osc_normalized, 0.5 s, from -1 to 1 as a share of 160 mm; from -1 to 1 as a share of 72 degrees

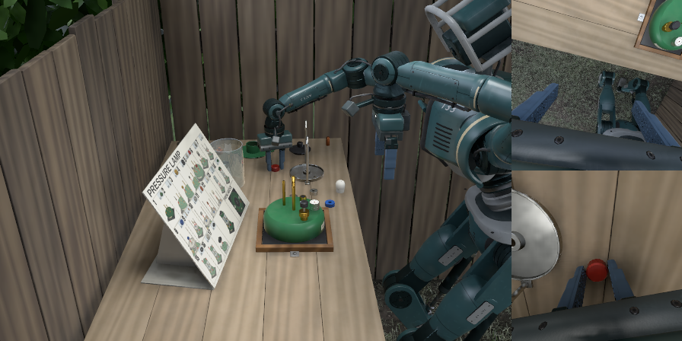R 562 -351 15, 0 0 -100, 96 28 0, 33. L 314 273 332, 0 0 -100, 0 -100 0, 110. Base. Camera 536 1389 881, 5 -89 -45, -100 -3 -4

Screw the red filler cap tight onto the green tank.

[-0.008, 0.051, 0.073, 0.000, 0.000, 0.000, 0.70, 0.000, 0.000, 0.000, 0.000, 0.000, 0.000, -1.00, 0.000, 0.000, 0.000]
